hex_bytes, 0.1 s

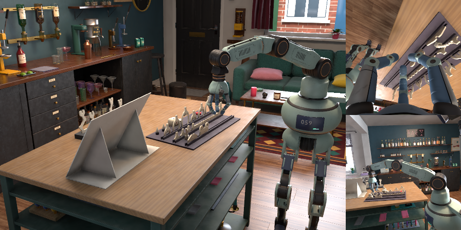R 212 525 1614, 1 100 1, -88 0 48, 26, tips 0 -21 146, 18 10 146, -19 10 147. Base. Camera 683, 0 32 95, 100 0 0

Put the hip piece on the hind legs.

800800800800800800D268008008008008008008008008008587F17BB
